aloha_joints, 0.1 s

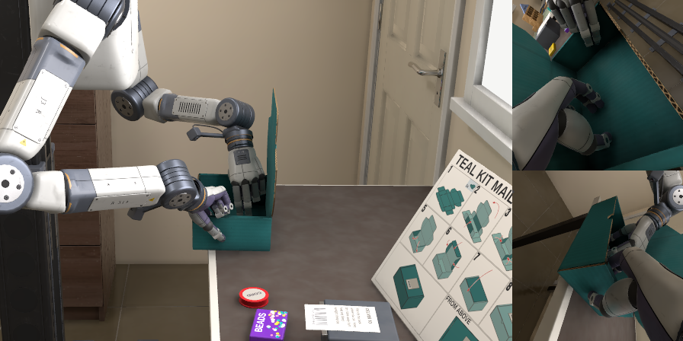R joints -32 34 -15 124 55 -38 -85, 304 -137 38, 51 9 -85, 5 99 14, 6, tips 15 39 123, 23 60 124, 6 60 123, -10 44 55, -22 42 50. L joints 4 24 -38 109 45 -65 -53, 362 31 19, 15 -2 -99, -3 100 -3, 40, tips 14 -20 125, 24 -75 126, 6 -74 126, -10 -40 66, -21 -39 59. Torso joints 767. Base. Camera 240 -1583 720, 9 93 -35, 100 -8 3
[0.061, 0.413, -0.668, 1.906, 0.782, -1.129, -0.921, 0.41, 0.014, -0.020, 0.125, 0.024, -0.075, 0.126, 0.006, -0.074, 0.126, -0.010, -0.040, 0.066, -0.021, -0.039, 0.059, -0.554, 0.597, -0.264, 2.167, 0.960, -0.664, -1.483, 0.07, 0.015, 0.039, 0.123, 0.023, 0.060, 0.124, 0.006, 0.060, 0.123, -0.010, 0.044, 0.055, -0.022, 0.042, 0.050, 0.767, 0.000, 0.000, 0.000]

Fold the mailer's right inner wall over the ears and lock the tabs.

[0.060, 0.414, -0.666, 1.880, 0.803, -1.112, -0.943, 0.45, 0.016, -0.016, 0.125, 0.023, -0.074, 0.126, 0.006, -0.075, 0.125, -0.010, -0.040, 0.065, -0.021, -0.039, 0.059, -0.536, 0.601, -0.284, 2.116, 0.985, -0.645, -1.510, 0.00, 0.017, 0.044, 0.121, 0.024, 0.060, 0.124, 0.006, 0.057, 0.123, -0.010, 0.043, 0.056, -0.022, 0.042, 0.051, 0.766, 0.000, 0.000, 0.000]
